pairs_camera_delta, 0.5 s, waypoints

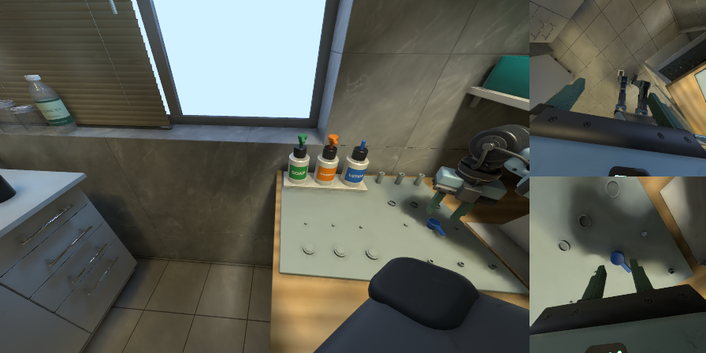R 487 99 509, 0 81 59, 83 33 -44, 42. L -321 100 43, 0 80 59, 84 -32 44, 110. Base. Head -33 36. Camera 457, 0 -80 -59

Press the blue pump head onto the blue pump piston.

R: position x=+1 y=+13 z=+12 rotation rx=+0.1 ry=-0.5 rz=-0.2 | L: position x=+0 y=+0 z=+0 | base forward=+0 left=+0 turn_left=+0.0
